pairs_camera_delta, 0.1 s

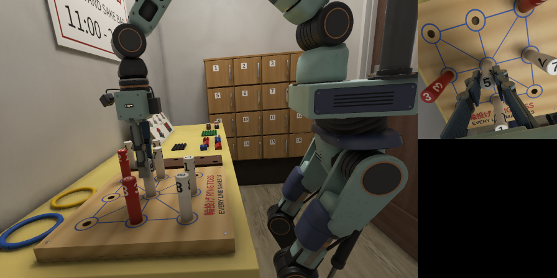R -154 68 509, 6 97 23, 2 -24 97, 25. Base. Camera 255, -8 -97 -24

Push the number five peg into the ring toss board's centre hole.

position x=+0 y=+5 z=+2 rotation rx=+0.0 ry=+0.1 rz=-0.1 grip=-25 | base forward=+0 left=+0 turn_left=+0.0
